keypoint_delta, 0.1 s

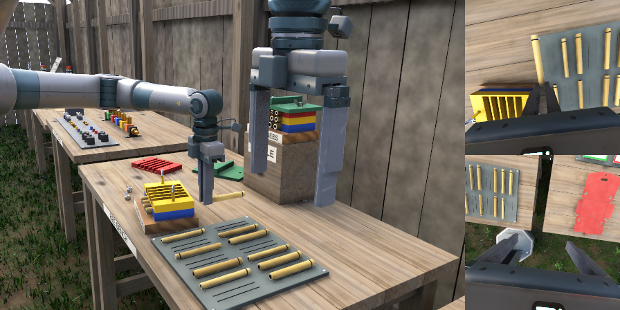R 77 174 502, 0 100 0, 51 0 -86, 128. L -65 415 1014, 0 100 0, 49 0 -87, 15. Base. Camera 495, 1 28 96, 100 -2 0

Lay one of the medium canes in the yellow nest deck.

R500500500500500501500500501 L452465549495500504503500495 B500500500
